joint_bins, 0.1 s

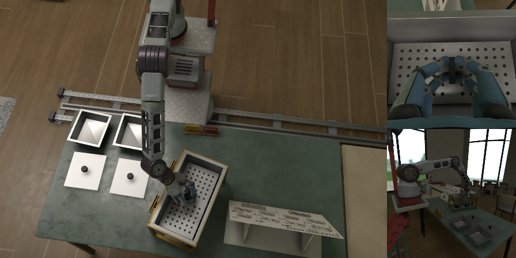R joints -5 71 66 53 43 -20, 849 205 169, 15 56 -82, 97 -26 0, 6, tips 18 -10 146, 18 12 146, -18 12 147, -18 -10 146. Torso joints 621. Base. Camera 1266 283 1607, -45 -7 -89, -14 99 0

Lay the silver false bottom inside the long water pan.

128 130 126 128 128 128 0 128 128 128 128 128 128 128 128 128 128 128 128 128 128 128 128
